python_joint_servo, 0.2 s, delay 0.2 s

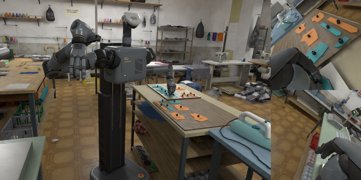R joints -37 69 73 139 77 -102 49, 331 -490 399, 0 0 -100, 82 -57 0, 96, tips 17 -13 122, 29 106 123, 6 107 125, -18 107 121. L joints -56 13 60 119 92 -88 -76, 57 534 52, 0 -1 -100, -91 42 0, 3, tips 17 -36 123, 24 -57 125, 6 -54 125, -14 -42 57. Torso joints 710. Base. Camera 1131 -904 583, -70 65 -28, 67 74 4
right.servo_j([-0.650, 1.205, 1.275, 2.422, 1.337, -1.789, 0.856])
right.gripper.move(0.096)
right.move_thumb(0.017, -0.013, 0.122)
right.move_index(0.029, 0.106, 0.123)
right.move_middle(0.006, 0.107, 0.125)
right.move_ring(-0.018, 0.107, 0.121)
left.servo_j([-0.983, 0.228, 1.051, 2.083, 1.603, -1.544, -1.326])
left.gripper.move(0.003)
left.move_thumb(0.017, -0.036, 0.123)
left.move_index(0.024, -0.057, 0.125)
left.move_middle(0.006, -0.054, 0.125)
left.move_ring(-0.014, -0.042, 0.057)
torso.move(0.710)
base.move(0.000, 0.000, 0.000)

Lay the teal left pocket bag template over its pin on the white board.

right.servo_j([-0.650, 1.206, 1.275, 2.423, 1.337, -1.789, 0.857])
left.servo_j([-0.971, 0.236, 1.031, 2.056, 1.592, -1.544, -1.358])
left.gripper.move(0.000)
left.move_thumb(0.016, -0.044, 0.121)
left.move_index(0.025, -0.053, 0.123)
left.move_middle(0.006, -0.049, 0.122)
left.move_ring(-0.013, -0.042, 0.057)
